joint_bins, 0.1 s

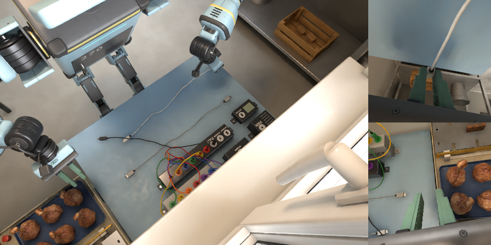R joints 148 80 -111 134 71 -68 52, 475 -335 196, 57 6 -82, 10 -99 0, 22. L joints 137 58 -126 132 73 -94 -18, 378 356 64, 2 46 -89, -100 5 0, 12. Torso joints 374. Base. Camera 780 -191 991, -28 27 -92, 64 77 3

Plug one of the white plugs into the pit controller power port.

128 128 128 128 128 128 128 50 128 132 140 117 146 143 112 0 128 128 128 128
